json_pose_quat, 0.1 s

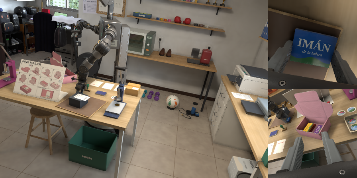R 412 -300 367, 34 87 -35, 89 -42 -19, 34. L 362 518 24, 16 -10 -98, -56 -83 -1, 68. Base. Camera 413 2226 914, -28 -86 -42, -96 25 13
{"right": {"position": [0.412, -0.300, 0.367], "rotation": [0.368, -0.723, -0.392, -0.434], "gripper": 0.034}, "left": {"position": [0.362, 0.518, 0.024], "rotation": [0.024, 0.952, -0.293, 0.089], "gripper": 0.068}, "base": [0.000, 0.000, 0.000]}

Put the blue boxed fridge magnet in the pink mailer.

{"left": {"position": [0.361, 0.517, 0.046], "gripper": 0.063}}
